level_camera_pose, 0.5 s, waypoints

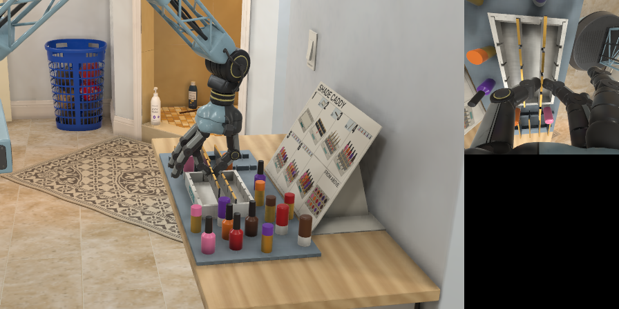R -28 639 1643, -11 99 2, -97 -10 -21, 0, tips 0 -12 175, 30 95 176, 0 10 177, -30 95 176. Camera 738, 1 34 94, 100 -4 0
R493660661489599502403490479000t500500500i500500500m500500500r500500500

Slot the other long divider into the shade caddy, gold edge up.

R493661661489599502403489479000t500509496m500486493r500500499
